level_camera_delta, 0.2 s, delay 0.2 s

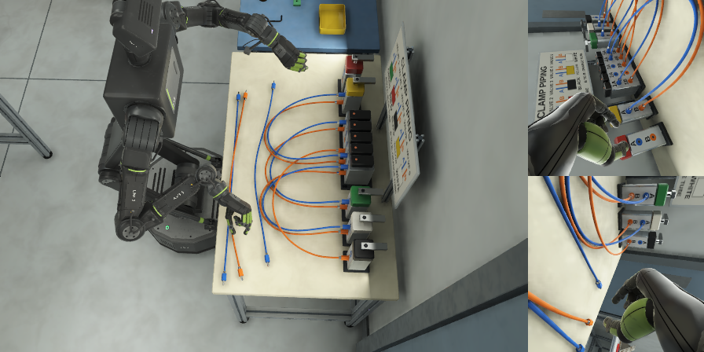R -101 1523 499, -1 62 -79, 100 -4 -4, 13, tips 15 27 124, 15 66 125, 6 43 74, -10 40 66, -22 39 60. L 124 1419 1103, 75 62 23, -29 -1 96, 13, tips 15 -27 124, 15 -67 125, 6 -43 74, -9 -40 66, -22 -39 59. Base. Camera 1607, -1 91 42, 100 1 0

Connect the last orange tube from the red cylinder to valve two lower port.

R500500501t500500500i500500500m500500500r500500499l500500500 L500501501500500500501t500500500i500500500m500500499r500501499l500500500 B500412505
